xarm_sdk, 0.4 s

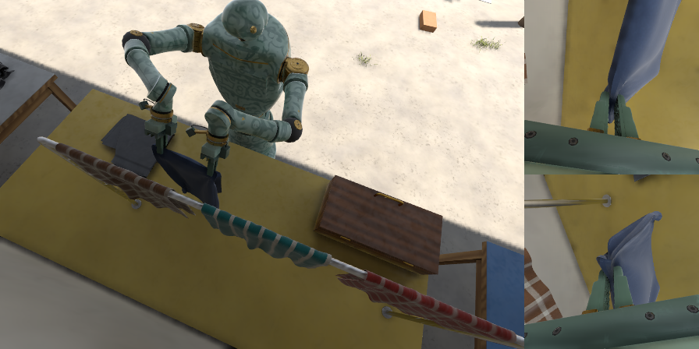R 659 -70 310, 53 1 -85, -85 -1 -53, 8. L 661 129 307, 53 1 -85, -85 -1 -53, 10. Base. Camera 926 379 1073, -39 -10 -92, -39 92 6
right.set_servo_cartesian([659.0, -70.0, 310.0, -148.1, 0.2, -88.9])
right.set_gripper_position(63)
left.set_servo_cartesian([660.8, 129.1, 307.2, -148.2, 0.1, -89.2])
left.set_gripper_position(75)
base.move(0.0, 0.0, 0.0)

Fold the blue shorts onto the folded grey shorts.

right.set_servo_cartesian([658.7, -69.7, 310.5, -148.0, 0.1, -88.9])
right.set_gripper_position(37)
left.set_servo_cartesian([660.6, 129.5, 307.7, -148.1, 0.1, -89.1])
left.set_gripper_position(43)
base.move(-1.5, -25.3, 0.0)
